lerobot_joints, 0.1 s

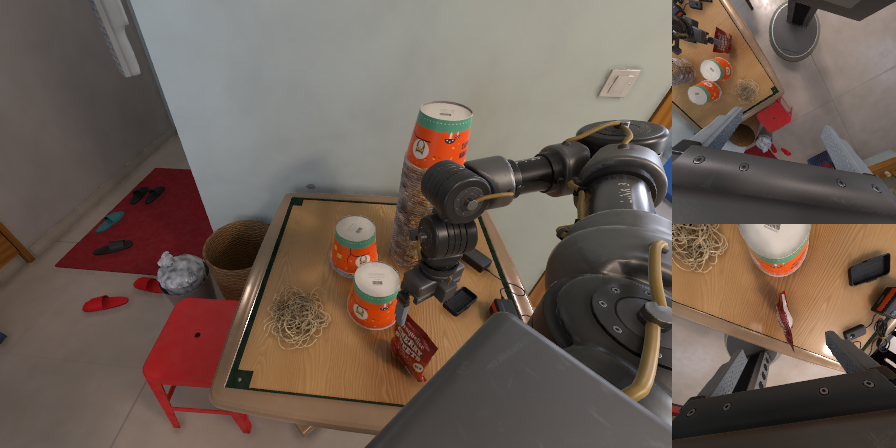R joints 86 79 -101 141 -81 -12 -19, 288 -429 257, 0 0 -100, -16 -99 0, 110. L joints 160 -10 -147 67 76 93 -69, 386 -27 762, 0 0 -100, 0 100 0, 110. Torso joints 871. Camera 116 -53 815, 58 -47 -66, -63 -78 0
{"right_j1.pos": 86.3, "right_j2.pos": 79.1, "right_j3.pos": -101.3, "right_j4.pos": 141.1, "right_j5.pos": -81.1, "right_j6.pos": -12.2, "right_j7.pos": -19.4, "right_grip.pos": 100, "left_j1.pos": 159.9, "left_j2.pos": -10.5, "left_j3.pos": -147.0, "left_j4.pos": 67.0, "left_j5.pos": 76.4, "left_j6.pos": 92.6, "left_j7.pos": -69.3, "left_grip.pos": 100, "t1.pos": 871.0}

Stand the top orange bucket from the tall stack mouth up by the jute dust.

{"right_j1.pos": 79.0, "right_j2.pos": 78.0, "right_j3.pos": -104.7, "right_j4.pos": 133.8, "right_j5.pos": -72.6, "right_j6.pos": -19.1, "right_j7.pos": -28.2, "right_grip.pos": 64, "left_j1.pos": 159.6, "left_j2.pos": -10.4, "left_j3.pos": -146.5, "left_j4.pos": 66.7, "left_j5.pos": 75.8, "left_j6.pos": 93.1, "left_j7.pos": -69.4, "left_grip.pos": 100, "t1.pos": 870.4}
